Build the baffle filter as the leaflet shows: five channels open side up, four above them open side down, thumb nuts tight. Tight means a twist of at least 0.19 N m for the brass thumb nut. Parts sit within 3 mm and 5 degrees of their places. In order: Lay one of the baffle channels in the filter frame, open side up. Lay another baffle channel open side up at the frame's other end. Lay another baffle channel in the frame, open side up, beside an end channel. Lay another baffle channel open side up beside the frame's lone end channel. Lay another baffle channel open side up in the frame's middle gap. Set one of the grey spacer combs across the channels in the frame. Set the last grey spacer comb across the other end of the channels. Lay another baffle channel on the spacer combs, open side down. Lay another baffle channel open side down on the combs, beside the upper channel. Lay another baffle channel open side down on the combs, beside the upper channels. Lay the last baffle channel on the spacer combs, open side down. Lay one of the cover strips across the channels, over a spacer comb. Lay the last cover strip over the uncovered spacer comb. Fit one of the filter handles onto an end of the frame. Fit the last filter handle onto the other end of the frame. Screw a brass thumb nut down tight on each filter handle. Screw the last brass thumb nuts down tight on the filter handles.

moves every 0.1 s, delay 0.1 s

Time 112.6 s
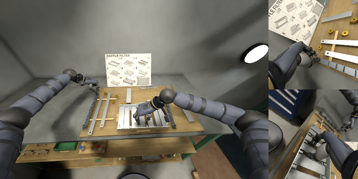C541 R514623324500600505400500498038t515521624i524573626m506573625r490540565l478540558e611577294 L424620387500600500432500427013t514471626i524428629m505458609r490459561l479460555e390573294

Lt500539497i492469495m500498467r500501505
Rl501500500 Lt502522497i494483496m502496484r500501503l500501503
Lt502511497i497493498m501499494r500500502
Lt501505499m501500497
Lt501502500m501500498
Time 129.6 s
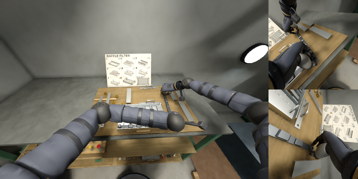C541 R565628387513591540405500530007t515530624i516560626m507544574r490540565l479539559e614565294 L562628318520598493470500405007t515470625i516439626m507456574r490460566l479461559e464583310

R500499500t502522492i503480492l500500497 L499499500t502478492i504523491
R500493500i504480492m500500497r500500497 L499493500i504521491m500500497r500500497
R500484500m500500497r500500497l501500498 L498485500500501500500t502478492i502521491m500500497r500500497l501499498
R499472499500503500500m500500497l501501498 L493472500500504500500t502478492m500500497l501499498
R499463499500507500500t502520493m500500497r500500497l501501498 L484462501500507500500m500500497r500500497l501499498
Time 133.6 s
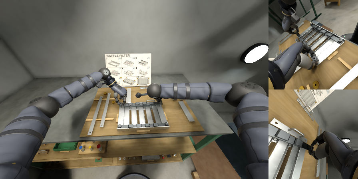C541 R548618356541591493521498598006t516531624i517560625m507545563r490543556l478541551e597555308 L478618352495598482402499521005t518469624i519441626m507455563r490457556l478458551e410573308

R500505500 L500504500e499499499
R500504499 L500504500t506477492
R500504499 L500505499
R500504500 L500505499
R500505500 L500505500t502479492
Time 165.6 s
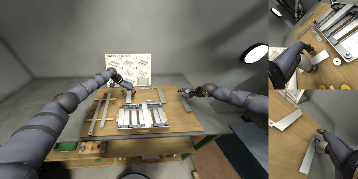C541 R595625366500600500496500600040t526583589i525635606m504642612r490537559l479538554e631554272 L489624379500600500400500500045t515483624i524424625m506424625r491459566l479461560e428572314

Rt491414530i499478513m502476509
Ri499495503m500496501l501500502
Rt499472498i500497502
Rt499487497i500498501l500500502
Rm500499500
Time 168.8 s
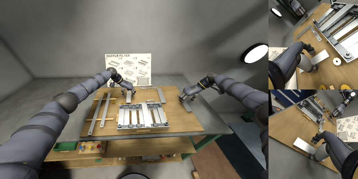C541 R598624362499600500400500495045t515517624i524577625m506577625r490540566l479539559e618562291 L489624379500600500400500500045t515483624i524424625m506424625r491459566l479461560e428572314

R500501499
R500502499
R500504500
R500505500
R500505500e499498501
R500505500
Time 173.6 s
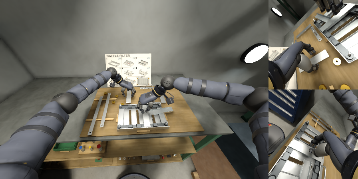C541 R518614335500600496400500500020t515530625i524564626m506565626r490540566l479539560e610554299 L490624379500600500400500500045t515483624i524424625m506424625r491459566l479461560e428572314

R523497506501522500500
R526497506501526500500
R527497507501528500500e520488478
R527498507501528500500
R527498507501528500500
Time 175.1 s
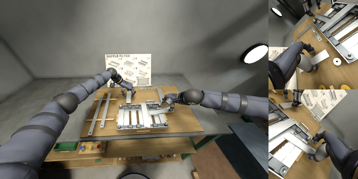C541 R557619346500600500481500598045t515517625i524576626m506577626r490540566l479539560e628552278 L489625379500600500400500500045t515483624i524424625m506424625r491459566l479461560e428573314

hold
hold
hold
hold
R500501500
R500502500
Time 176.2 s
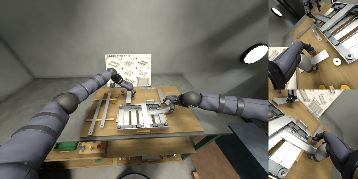C541 R558622346500600500484500599045t515517625i524576626m506577626r490540566l479539560e628554278 L489625379500600500400500500045t515483624i524424625m506424625r491459566l479461560e428573314

R500505500
R500505500
R500505500
R500506500
R499506500
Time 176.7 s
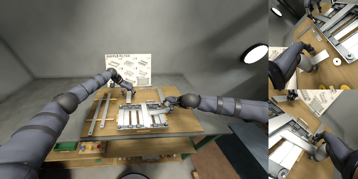C541 R558625346500600500484500599045t515517625i524576626m506577626r490540566l479539560e627555278 L489625379500600500400500500045t515483624i524424625m506424625r491459566l479461560e428573314

R500504500
R500502500
hold
hold
Rt500503500i500497500m500498500 L499494498t500501500i500498500m500498500
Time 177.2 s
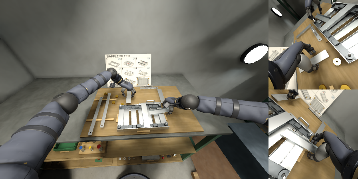C541 R558626346500600501484499599045t515517625i524576626m506577626r490540566l479539560e627555279 L489625379500600500400500500045t515483624i524424625m506424625r491459566l479461560e428573314

Rt500507500i500493500m500494500 L499487495500499500500t500502500i500497500m500497500
L499479493497494500500
Rt500505500i500493500m500494500 L499475491494488500500t500502500
Rt500500499i500498500m500494500 L499475491490481500500
Rt500501499i500497499m500499499 L499478492488475499500
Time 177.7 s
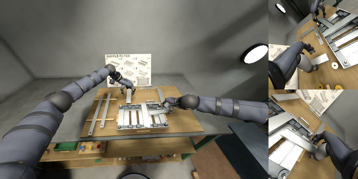C541 R558626346500600501484499599034t515521625i524570626m506570626r490540566l479539560e627555279 L489614375501600491402499482050t515485624i524421625m506421625r491459566l479461560e421569313

Rt501513497i499493498m500496498r500500499l500500499 L500480492487473498500
R500499500t502525494i498488497m500492497r500500497l500500497 L500480492487473497500
R500494499t503532490i498484495m499487495 L500480492487473496500e481490494
R500487499r500500497l501500497 L501481491487473494500e480491493
R499476501499501502500i498483495m499486495r500500497l501501497 L501481490487473493500e480493492
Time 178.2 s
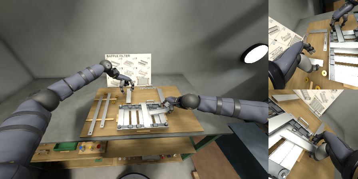C541 R558623346500600501484499599030t515524624i524569626m506569625r490540563l479539557e628554278 L490603370517594472422495437050t515486624i524421625m506421625r491459566l479461560e410564310

R497468502497503505500e501486496 L501482491487473492500e481494491
R495472503494505511500r500500497l500500498e502488496 L502483491487473491500e482496491
R493480505491508516500r500501497l500500498 L503484491486474490500e482495490
R493487506490509519500 L504486491486475489500
R492490505490509519500r500501497l500501498 L505486491486476487500
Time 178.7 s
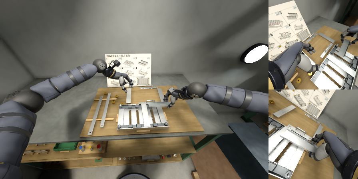C541 R554610347477597490494509599030t515524624i524569626m506569625r490541559l479540553e629550276 L492593365548581465460485410050t515486624i524421625m506421625r491459566l479461560e400561305

R492491504490509519500 L506487491487476486500
R491491503489509519500 L506488491486477486500
R490490504489509519500r500501499l500501499 L507489492486478485500
R489490504490509519500e500501500 L509491493486478483500
R488491503490510519500 L511493493485479482500
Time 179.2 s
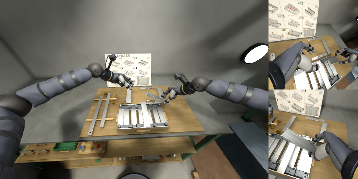C541 R547605349442579479504529596030t515524624i524569626m506569625r490542556l478541551e629552276 L497585360581554476494468406050t515486624i524421625m506421625r491459566l479461560e393562299

R488491502490510519500r499501499 L512493493484481482500
R488491502490509519500 L513494494484482481500
R487490502490509519500 L514496496484483480500e498510497
R486490502490509519500 L515497497484485480500e501511499
R485489501490509519500 L515498497485487481500
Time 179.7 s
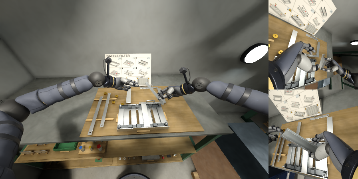C541 R539599350415549479507548587030t515524624i524569626m506569625r489542556l478542551e629555276 L505581358598517495506441420050t515486624i524421625m506421625r491459566l479461560e392567298

R484489501489509519500 L514499498488490485500
R484489501489509519500 L514500500491493489500
R484489501490509518500 L513500501495496494500
R485489501491508517500 L510499501
R487490500493507514500 L505499500
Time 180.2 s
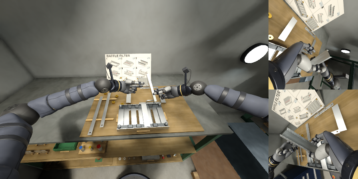C541 R530591351402514489501566575030t515524624i524569626m506569625r489542556l478542551e628559276 L513580359600500505504429429050t515486624i524421625m506421625r491459566l479461560e396573300

R489492500495506511500 L501500500
R492495500496504508500
R495497500497502505500
hold
R499499500500500501500
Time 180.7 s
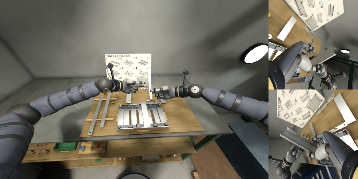C541 R526588352400500495497571571030t515524624i524569626m506569625r489542556l478542551e628561277 L513580359600500505504429429050t515486624i524421625m506421625r491459566l479461560e397573300

hold
hold
L502500500500500499500
L504500500
L507501500500499499500
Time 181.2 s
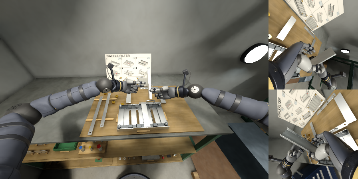C541 R526588352400500495496571571030t515524624i524569626m506569625r489542556l478542551e628561277 L514580359600499505503429429050t515486624i524421625m506421625r491459566l479461560e397573300

L510501500500498498500
L511500500
L511499500
L510499500
L509500501e507498505
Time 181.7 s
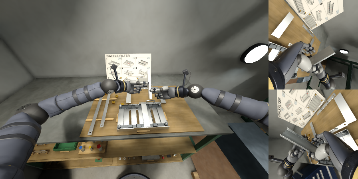C541 R526588352400500495496571571030t515524624i524569626m506569625r489542556l478542551e628561277 L519580359600498507503429430050t515486624i524421625m506421625r491459566l479461560e402576302

L507500501
hold
L501500500
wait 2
L500499499t500495500i500504500m500504500
Li500505500m500505500
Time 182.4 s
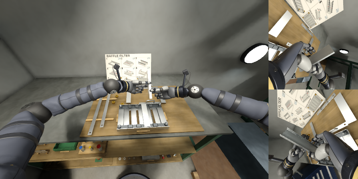C541 R526588352400500495496571571030t515524624i524569626m506569625r489542556l478542551e628561277 L521581359600498507503429430050t515486624i524421625m506421625r491459566l479461560e404576303

Lt500495500i500505500m500505500
Lt500496500i500505500m500505500
Lt500496500i500505500m500505500
Li500505500m500505500
L500500500t500496500i500505500m500505500
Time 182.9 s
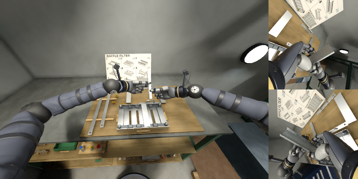C541 R526588352400500495496571571030t515524624i524569626m506569625r489542556l478542551e628561277 L521580359600498507503429430035t515479624i524429626m506428626r491459566l479461560e404576303

Lt500499500i500501500m500500499
Lt501490498i499505499m500505498r499500499l500500499
Lt502478494i499510497m500510496r499500497l500500497
Lt503470491i498515496m500515495
Lr500500497
Lt503471491i498516496m499515495r500500497l501499498
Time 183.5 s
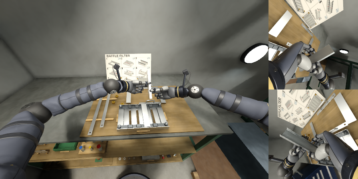C541 R526588352400500495496570571030t515524624i524569626m506569625r489542556l478542551e628561277 L521581359600498507503429429030t515476624i524431625m507431625r490460563l478461557e404576303

Ll501499498
Lr500500497l501499498
Lr500500497l500500498
hold
Lr500499497l500500498
hold
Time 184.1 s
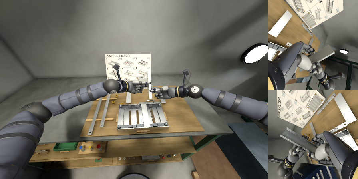C541 R526588352400500495496570571030t515524624i524569626m506569625r489542556l478542551e628561277 L521581359600498507503429429030t515476624i524431626m506431625r490459558l478460553e404576303

hold
Rt501515496i499491498m500493498 Lr500499498l500499498
Rt500501500i500499500m500499500
Rt500499500i500502500m500501500
Rt500498500i500503500m500503500
Rt500497500i500504500m500504500
Rt500494500i500507500m500507500r500499502l500499501
Rt501495500i500505500m500505500r501497503l500500503
Rt501497500r500498506l500499504
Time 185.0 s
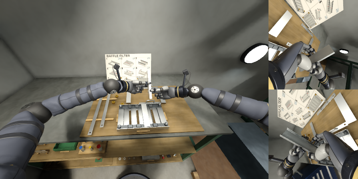C541 R526588352400500495496570571042t514518624i524575626m506575625r490542557l478541552e628561277 L521581359600498507503429429030t515476624i524431626m506431625r490458556l478459551e404576303

Rr500499504l501497504
Rr500500503l501498505
Rt500501500r500500502
Rr500500502
Rr500500502l500500502
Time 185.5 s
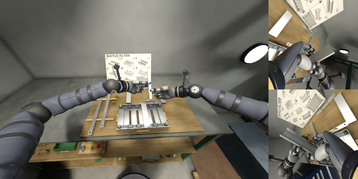C541 R526588352400500495496570571045t515517624i524577626m506577625r490540563l478539558e628561277 L521581359600498507503429429030t515476624i524431626m506431625r490458556l478459551e404576303

Rr500500502
R502500500r500500502
R505500500r500500502l501500500
R509500500
R514500500
R518500500e505498491
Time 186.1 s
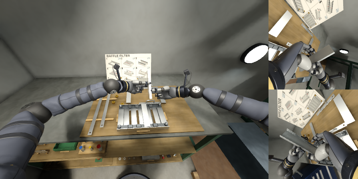C541 R529588352400500495496570571045t515517624i524577626m506577625r490540566l479539560e629562274 L521581359600498507503429429030t515476624i524431626m506431625r490458556l478459551e404576303

R520499501
R517499501
R511500500
R505500500
R502500500
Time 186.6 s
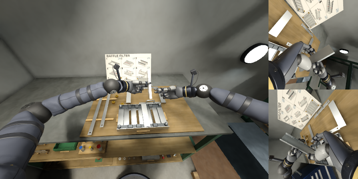C541 R537588352400500495496570571045t515517624i524577626m506577625r490540566l479539560e631562271 L521580359600498507503429429030t515476624i524431626m506431625r490458556l478459551e403576304

hold
hold
R501501502501497498500 L500501499501503502500
R502502504502493495500 L501502499502507505500
R504504507505488492500 L502504499504512509500
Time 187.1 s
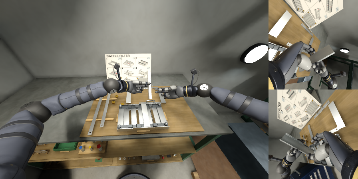C541 R538589353401503490495570572045t515517624i524577626m506577625r490540566l479539560e630562272 L522581359600501502502430428030t515476624i524431626m506431625r490458556l478459551e403573304

R505506511507483489500 L503505499505518512500
R506507513509479486500 L504506498507522514500
R506507513511477485500 L506506497509524515500
R505508513512476486500 L507508495511525515500
R505508513512476487500 L507508494512525514500
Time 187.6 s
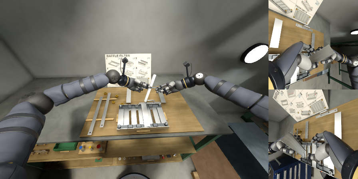C541 R542594358415531457481559579045t515517624i524577626m506577625r490540566l479539560e621563286 L524586356590528466489440421030t515477624i524431626m506431625r490458556l478459551e410566309

R505508512513476488500e476495527 L507508494513525513500
R505508511514476489500e476493525 L508509494513525512500
R505510511515476489500 L509510493514524512500t502470490m499513496r500499500
R504510511516476490500 L509510492515524511500
R504511510517476492500 L508511491516524510500
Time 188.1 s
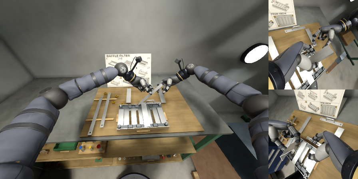C541 R546600364450560438456544578045t515517624i524577626m506577625r490540566l479539560e608561300 L527592352558558442463456419030t514476624i524432626m506431625r490457556l478459551e423564314

R505511510517477493500 L508512490516524508500
R505512509517477493500 L508513489517524507500
R505512509518476494500 L507514488517525506500
R505513508518476496500 L507514488517525505500e514496503
R505514508518476497500 L507515488517524504500
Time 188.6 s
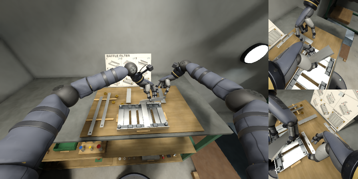C541 R550608369484583447427527563045t515517624i524577626m506577625r490540566l479539560e599561306 L530601346522581446432473432030t514476624i524432626m506431626r490457556l478459551e433563316

R506515508518476498500e494501503 L506514487518524503500
R506515507518476500500 L505515486518524502500
R507515507518476501500 L504515486518524500500
R507516507518476502500 L504516485518524499500
R507517507518477503500 L503516486517523498500
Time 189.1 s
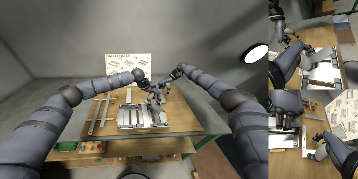C541 R555616375502597475405510531045t515517624i524577626m506577625r490540566l479539560e597564307 L532610340500596472408490463030t514476624i524432626m506431626r490457556l478459551e435565316

R507516507516479503500 L502516487515522497500t505471490m500514495
R507513505513483503500 L501516490513518497500
R505510504510486503500 L500515492510514497500
R504506503507490503500 L500513494506509498500
R502504501504494502500 L500511497504505499500
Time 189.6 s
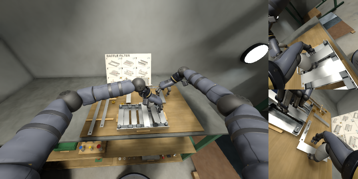C541 R558623379500600499400500502045t515517624i524577626m506577625r490540566l479539560e597569306 L532619335500600494400499493030t516476624i524431626m506431626r490457556l478459551e433571315

L500506498e499500500
R500500500 L500501499500501500500
hold
hold
hold
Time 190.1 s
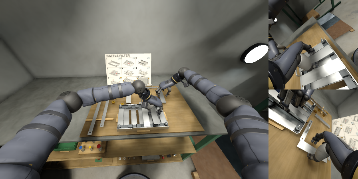C541 R558623379500600500400500501045t515517624i524577626m506577625r490540566l479539560e597569306 L532620335500600495400499494030t516476624i524431626m506431626r490457556l478459551e433571315

R500501500 L499500500501500499500
R500503500 L499500499502501498500
R500505500 L499499499502501498500
R500505500 L500499499501501498500
R500505500 L500500499t502471490
R500506500 L500501499
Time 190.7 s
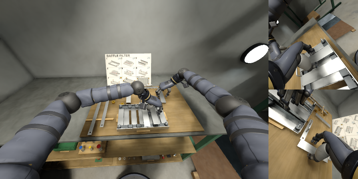C541 R558625379500600500400500501045t515517624i524577626m506577625r490540566l479539560e596570306 L532620335503600497400503496030t516476624i524431626m506431626r490457556l478459551e431573314

R500506499 L500502500
R500506499 L500504500
R500505500501500500500 L500504501
R500505500e501498500 L500503501
Re501497500 L500503501
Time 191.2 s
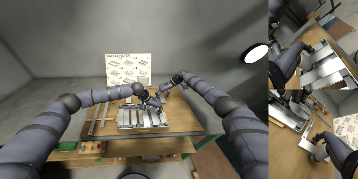C541 R558629379500600500400500501045t515517624i524577626m506577625r490540566l479539560e596571306 L532621335503600497400503496030t515476624i524431626m506431626r490457556l478459551e431573314

L500504500501500500500
L500505499503500500500
L500505498504501500500
L500503498
L500501499501500500500
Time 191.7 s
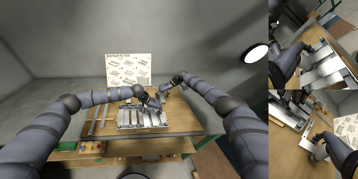C541 R558629379500600500400500501045t515517624i524577626m506577625r490540566l479539560e596571306 L532624335503600501400503497030t515476624i524431626m506431625r490457556l478459551e431574314

hold
hold
Rt500505500i500494500m500495500 Lt501483496i499509498m500508498
L500500500t500498500i500501500m500501500
Ri500494500m500495500 L501499500t500501500i500499500m500499500
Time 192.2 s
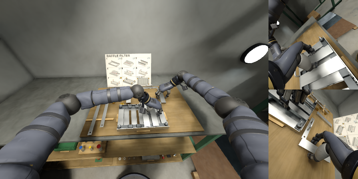C541 R558629379500600500400500501038t515520624i524573626m506573625r490540566l479539560e596571306 L532624335503600502400503496031t515477624i524431626m506431626r490457556l478459551e430574314

Rt500504500i500494500m500495500 Lt500502500i500497500m500497500
Rt500504500i500493500m500495500 Lt500503500i500496500m500496500
Rt500499500i500499499m500495500 L500497500t500504500i500496500m500496500
Rt500506499i499496499m500498499 L500491500
R500499500t501518495i499491497m500494497r500501498l500501498 L497485501t500504500
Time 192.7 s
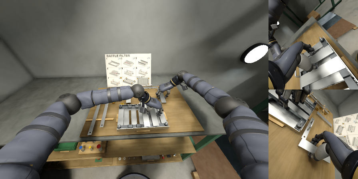C541 R558629379500600500400500501034t515520625i524569625m506569626r490540566l479539560e596571306 L533622335503600502400503496040t515481624i524426626m506426626r490457556l478459551e431573314

R500493500t503530491i498486496m500490495r500500497l501500497 L483483506i500499500r500500501l500500501
R498484499t503531490i498485495m499488495 L467482512t500499500r500500503l500501503
R493471494i498484495m499486495r500500497l501500497 L454486518i500500499r500501503l501503504e466491493
R486462487r500500497 L448492520t500498500r500502507l501502505
R477464476499499500500l500500498 L445494520499500501500i500501500r500501504l500501503
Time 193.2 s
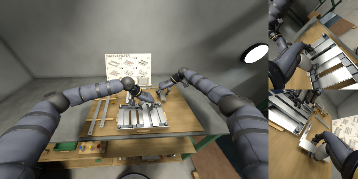C541 R555618376500600501400500501030t515523624i524568625m506569625r490540562l479539556e601567304 L514614342503600502400503496040t515481625i524426625m506426626r490459560l479461555e416569311

R469473467r500500497l500500498 L445494520r499500504l500500502
R463486462499499500500e516494490 L446495522r500500502l500500502
R460497460499498500500r500501497l500501498 L445496522r500500502
R459502459498498501500 L445497522r500500502l501500502e477497487
R460504458498499501500 L445500522499499501500r500500502l501500502e480496488
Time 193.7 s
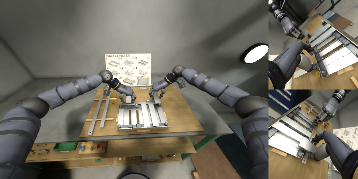C541 R535612356501600499400500498030t515523624i524568625m506569625r490540558l479540553e608565299 L484612354502600501400502496040t515481625i524426626m506426626r490459565l478461558e400569303

R460505458499499500500r500501498l500501498 L446505521r500501501e484497490
R460505459499498500500 L447510521500500501500r500501501l500500501
R461505461 L447514521
R464505464498499501500r499502499l500501499 L447516521500500501500t500499500
R471508470 L449515520
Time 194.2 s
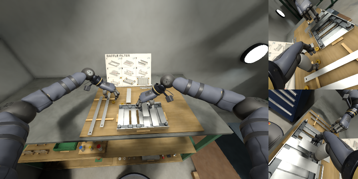C541 R514614334501600496400500496030t515523624i524568625m506569625r490542556l478541551e606566301 L455617366501600501400501496040t515481625i524426626m506426626r490460566l479461560e394570298

R479511478499499500500e493501505 L453514518
R487510487e496501503 L462513515
R494508494 L470510512500500501500
R498506497 L480507508
L489505505
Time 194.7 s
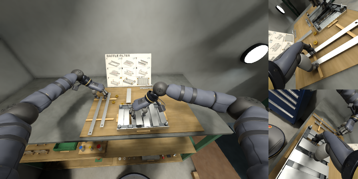C541 R507619328501600496400500495030t515523624i524568625m506569625r490543556l478542550e603568302 L436624373501600500400501496039t515480625i524426626m506426626r490460566l479461560e396572299

L496502502
hold
hold
R500499500501500501500 L499500500
R500499500502501501500
R500500499503501500500
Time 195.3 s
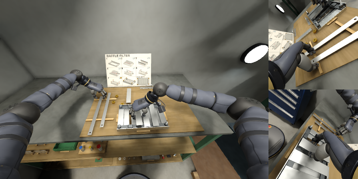C541 R507619328500600497400499495030t515523624i524568625m506569625r490543556l478542550e604568302 L434624374500600500400500496039t515480625i524426626m506426626r490460566l479461560e396572299

R500500499504501500500
hold
R500501500
R500502500
R500503500
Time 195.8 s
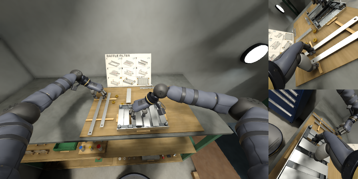C541 R507620328500600500400500496030t515523624i524568625m506569625r490543556l478542550e605568301 L434624374500600500400500496039t515480625i524426626m506426626r490460566l479461560e396572300

R500503500
R500503501
R500504502501500500500
R500504501
R500504499502500500500
